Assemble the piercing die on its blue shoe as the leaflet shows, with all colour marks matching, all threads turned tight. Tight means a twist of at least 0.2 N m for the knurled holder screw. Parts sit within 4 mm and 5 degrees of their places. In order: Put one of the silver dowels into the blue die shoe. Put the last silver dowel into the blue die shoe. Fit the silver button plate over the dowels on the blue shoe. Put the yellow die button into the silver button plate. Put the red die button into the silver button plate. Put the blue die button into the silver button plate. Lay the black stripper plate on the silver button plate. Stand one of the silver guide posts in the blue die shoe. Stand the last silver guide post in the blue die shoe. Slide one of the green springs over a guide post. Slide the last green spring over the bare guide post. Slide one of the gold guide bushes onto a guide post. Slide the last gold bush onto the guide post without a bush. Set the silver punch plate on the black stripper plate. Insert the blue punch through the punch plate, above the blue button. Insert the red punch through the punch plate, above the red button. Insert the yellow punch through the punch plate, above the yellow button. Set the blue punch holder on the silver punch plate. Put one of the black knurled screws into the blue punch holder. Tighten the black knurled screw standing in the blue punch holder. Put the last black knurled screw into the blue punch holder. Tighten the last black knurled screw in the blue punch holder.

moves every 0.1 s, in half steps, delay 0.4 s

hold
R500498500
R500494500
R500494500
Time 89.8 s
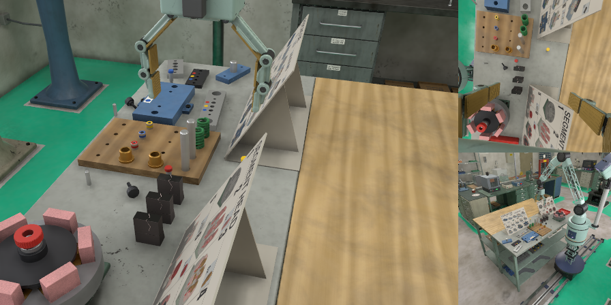C534 R491593431500600500597500477176e410423443

R500496500
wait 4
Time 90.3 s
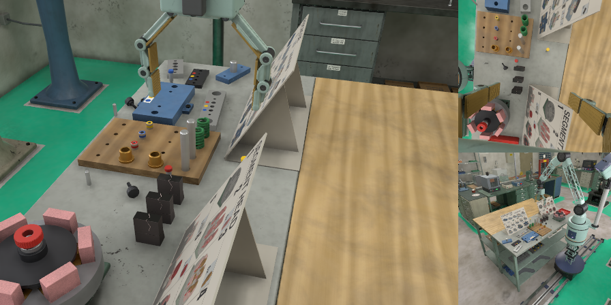C534 R491592431500600500597500477176e410423443

B499500500
B494500500
B486500500
B475500500
B465500500
B456499500
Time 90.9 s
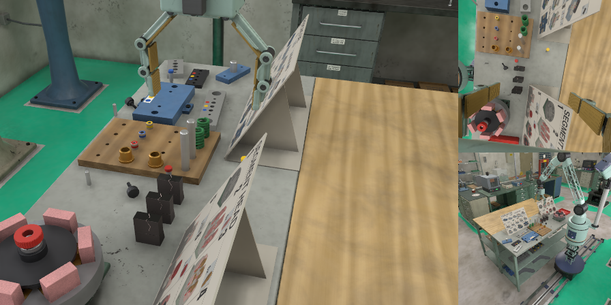C534 R491592431500600500597500477176e410423443

B449499500
B444500500
B439500500
R500500500 B436499499
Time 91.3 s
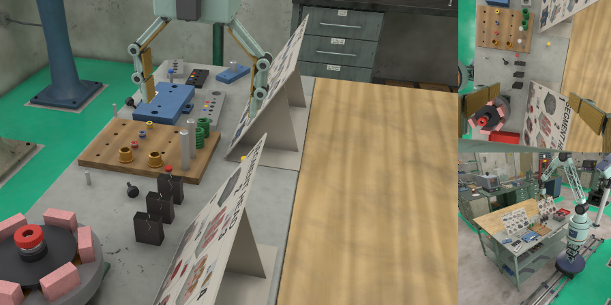C534 R489592422500600499597500477176e408423434

B434499499
B434500500
B436500500
B440499500
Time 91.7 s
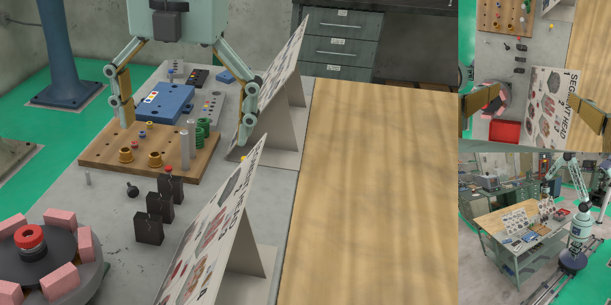C534 R484592399500600500597500477176e402423411

B444499500
B450500500
B457500500
B466499500
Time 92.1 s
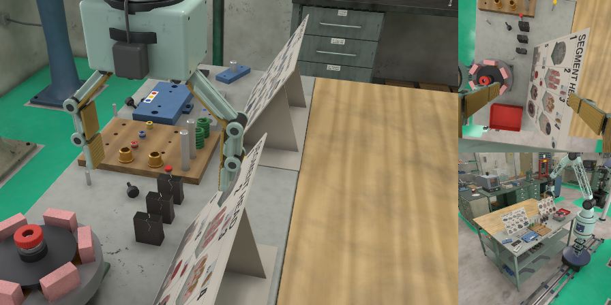C534 R477592372500600500597500477176e396423384

B476500500
B486500500
hold
hold
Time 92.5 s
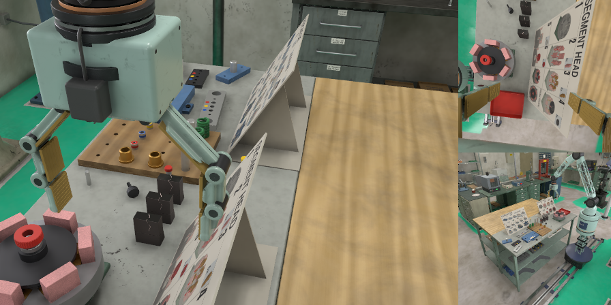C534 R472592350500600500597500477176e391423362

hold
hold
hold
hold
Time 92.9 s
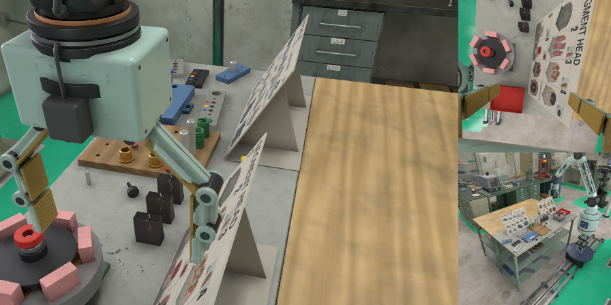C534 R471592343500600501597500477176e390423355

hold
R491510522500500500460
R480520547500500500460
R469530573500500500460
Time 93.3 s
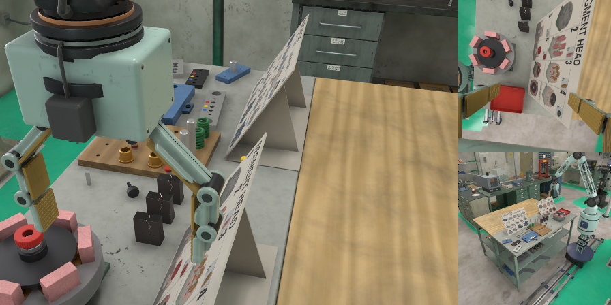C534 R471592344500600500597500477176e390423356

R463534586500500500460
R459538592500500500460
R458538594502500501460
R458538594502498501460
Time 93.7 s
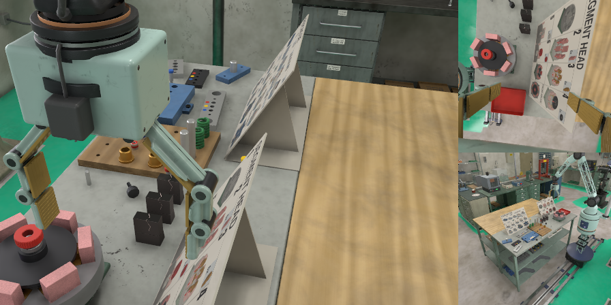C534 R469594349500600500597500477167e390423358

R460538595503498499460
R460538595504500500460
R458540594504500500460
R458540594503500502460
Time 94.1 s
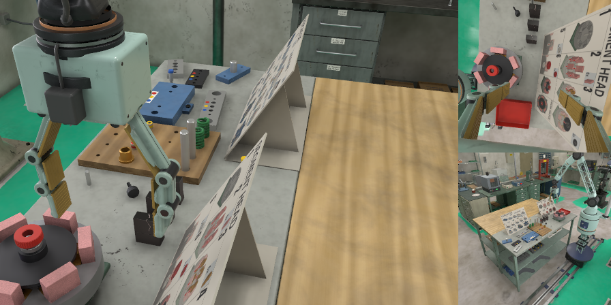C534 R461602367500600499597500476136e391423368

R460538595503500502460
R461538593504500500460
R458540594506498501466
R457538596
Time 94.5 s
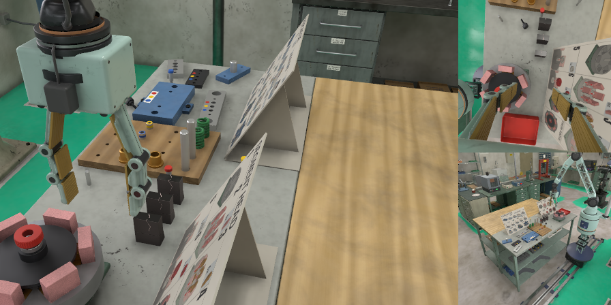C534 R452611387501600498597499477093e392424380

R460538595
R460538595
R460540595
R460540595
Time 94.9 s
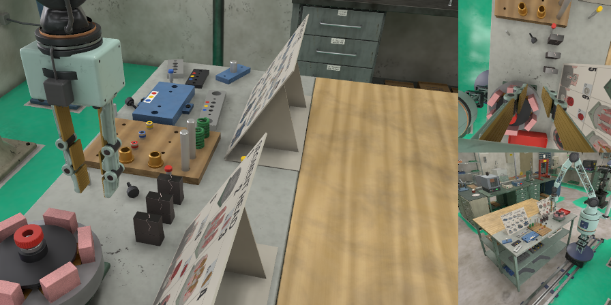C534 R444619407501600498597499477035e395428394

R460540595
R458538594
R461538593
R463534586
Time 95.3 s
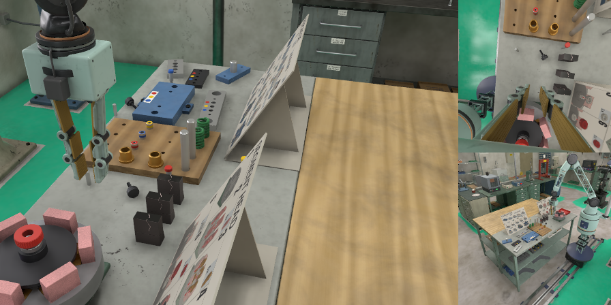C534 R435627427500600498597499477030e396433410

R471530574
R478522550
R487516532
hold
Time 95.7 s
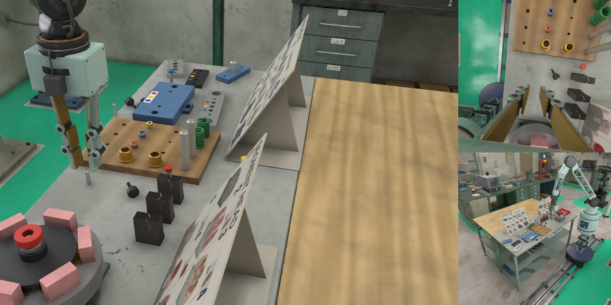C534 R426636447500600498597499477030e395439427

R500502504
R500500500502500501500
R500500500
hold
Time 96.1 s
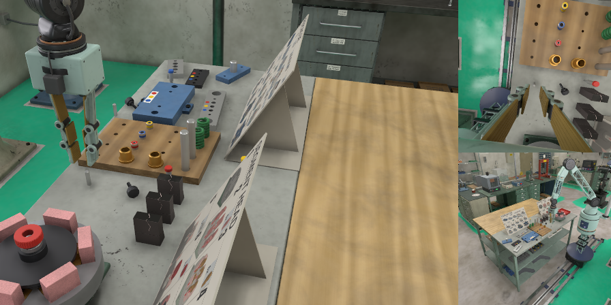C534 R421641459500600499597500478030e394444438

R500502500
R500516500
R500532500
R502546501
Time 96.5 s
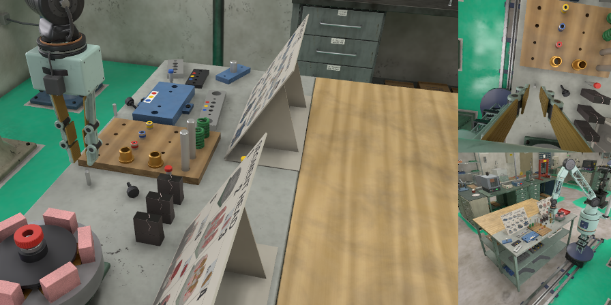C534 R421641460500600500597500478030e394444437

R502548501
R500540500
R500526500
R500512500
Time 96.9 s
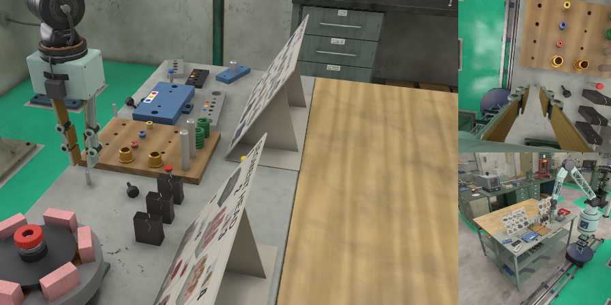C534 R421644459500600500597500478030e396446439

hold
hold
R498498499500500500470
hold
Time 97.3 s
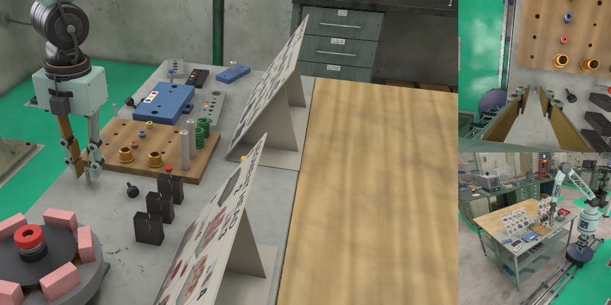C534 R421653460499600500597501478030e402453443

R500500500
hold
hold
hold
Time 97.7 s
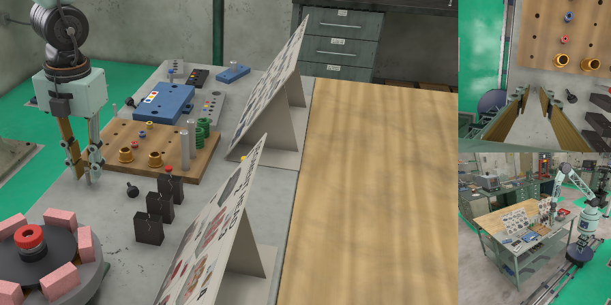C534 R421653459500600500597500478028e402453443

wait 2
R502480508
R506458520
R514446546
R524450571500500500500
